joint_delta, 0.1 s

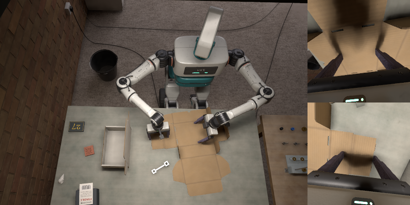R joints 96 54 -91 98 -89 86 -141, 509 -268 16, 13 6 -99, 11 -99 -4, 106. L joints 98 25 -95 92 -76 67 -19, 483 -8 18, 4 -38 -93, 99 11 0, 120. Torso joints 203. Base. Camera 895 -317 1518, -39 1 -92, 2 100 1

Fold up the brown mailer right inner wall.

R499494502498505498502499 L490497491501489490500500 T499 B500500500
